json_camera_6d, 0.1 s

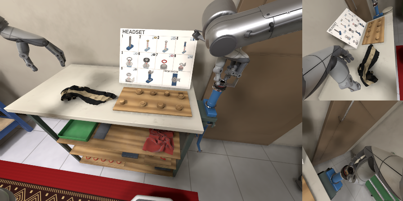R 282 -76 447, 7 78 62, 95 -24 20, 15, tips 15 28 134, 26 70 135, 7 47 69, -11 45 61. L -434 -148 482, 0 74 67, -82 38 -42, 81, tips 11 -2 134, 25 -100 136, 7 -100 135, -11 -100 131. Base. Head 5 42. Camera 391, 0 -74 -67
{"right": {"position": [0.282, -0.076, 0.447], "rotation": [-0.304, -0.575, 0.759, 0.950, -0.244, 0.196], "gripper": 0.015, "thumb": [0.015, 0.028, 0.134], "index": [0.026, 0.070, 0.135], "middle": [0.007, 0.047, 0.069], "ring": [-0.011, 0.045, 0.061]}, "left": {"position": [-0.434, -0.148, 0.482], "rotation": [0.570, 0.554, -0.606, -0.821, 0.381, -0.425], "gripper": 0.081, "thumb": [0.011, -0.002, 0.134], "index": [0.025, -0.100, 0.136], "middle": [0.007, -0.100, 0.135], "ring": [-0.011, -0.100, 0.131]}, "base": [0.000, 0.000, 0.000], "head": [0.088, 0.732]}

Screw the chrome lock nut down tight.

{"right": {"position": [0.280, -0.078, 0.448], "rotation": [-0.303, -0.572, 0.762, 0.950, -0.243, 0.195], "gripper": 0.001, "thumb": [0.019, 0.057, 0.124], "index": [0.021, 0.042, 0.123], "middle": [0.007, 0.048, 0.068], "ring": [-0.011, 0.046, 0.060]}, "left": {"position": [-0.435, -0.149, 0.485], "rotation": [0.570, 0.553, -0.608, -0.821, 0.381, -0.424], "gripper": 0.081, "thumb": [0.011, -0.001, 0.134], "index": [0.025, -0.100, 0.135], "middle": [0.007, -0.100, 0.135], "ring": [-0.011, -0.100, 0.131]}, "base": [0.000, 0.000, 0.001], "head": [0.089, 0.731]}
